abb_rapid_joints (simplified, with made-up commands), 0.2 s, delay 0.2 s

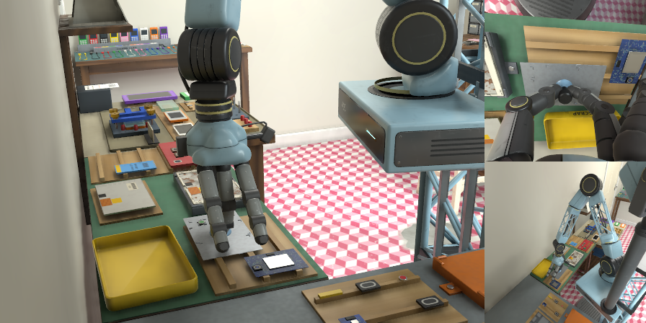R joints 13 31 39 140 -49 22 -35, 435 171 41, -1 5 -100, -24 97 5, 7, tips 0 -18 174, 30 126 155, 0 12 177, -30 125 157. Torso joints 477. Base. Camera 428 1025 442, -4 -94 -33, -100 5 -4
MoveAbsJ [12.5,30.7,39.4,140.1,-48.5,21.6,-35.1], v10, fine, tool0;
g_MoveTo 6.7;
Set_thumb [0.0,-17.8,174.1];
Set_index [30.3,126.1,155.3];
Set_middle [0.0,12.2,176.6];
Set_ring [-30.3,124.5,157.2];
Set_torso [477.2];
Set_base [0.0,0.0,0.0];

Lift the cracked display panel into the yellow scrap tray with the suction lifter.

MoveAbsJ [17.8,32.2,41.9,140.6,-46.8,19.3,-39.7], v150, fine, tool0;
g_MoveTo 0.0;
Set_thumb [0.0,16.4,154.6];
Set_index [30.3,126.4,155.1];
Set_middle [0.0,-37.8,139.0];
Set_ring [-30.3,126.6,155.6];
Set_base [0.1,0.0,0.0];
